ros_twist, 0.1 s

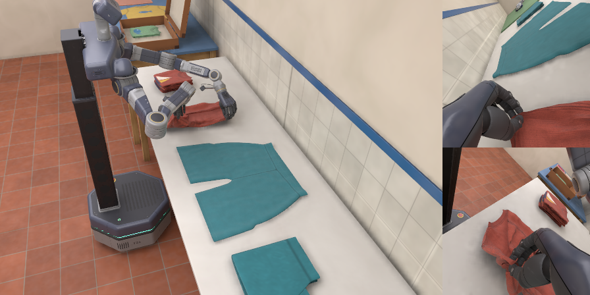R 327 -161 100, 1 -2 -100, -16 99 -2, 0, tips 15 42 123, 21 57 125, 4 56 124, -13 53 122, -27 55 110. L 600 -168 45, 4 -17 -98, -21 96 -18, 0, tips 16 -44 122, 21 -58 125, 4 -57 125, -13 -53 122, -28 -55 109. Base. Camera -24 -1840 1226, 26 74 -62, 95 -33 1

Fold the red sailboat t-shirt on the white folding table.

right_twist: {linear: {x: -0.013, y: 0.062, z: 0.016}, angular: {x: -0.21, y: -0.03, z: -0.11}}
right_gripper: {position: 0.000}
right_thumb: {thumb_x: 0.000, thumb_y: 0.000, thumb_z: 0.000}
right_index: {index_x: 0.000, index_y: 0.000, index_z: 0.000}
right_middle: {middle_x: 0.000, middle_y: 0.000, middle_z: 0.000}
right_ring: {ring_x: 0.000, ring_y: 0.000, ring_z: 0.000}
right_little: {little_x: 0.000, little_y: 0.000, little_z: 0.000}
left_twist: {linear: {x: 0.009, y: 0.030, z: 0.037}, angular: {x: -0.15, y: -0.03, z: -0.09}}
left_gripper: {position: 0.000}
left_thumb: {thumb_x: 0.000, thumb_y: 0.000, thumb_z: 0.000}
left_index: {index_x: 0.000, index_y: 0.000, index_z: 0.000}
left_middle: {middle_x: 0.000, middle_y: 0.000, middle_z: 0.000}
left_ring: {ring_x: 0.000, ring_y: 0.000, ring_z: 0.000}
left_little: {little_x: 0.000, little_y: 0.000, little_z: 0.000}
cmd_vel: {linear: {x: 0.000, y: 0.000}, angular: {z: 0.00}}
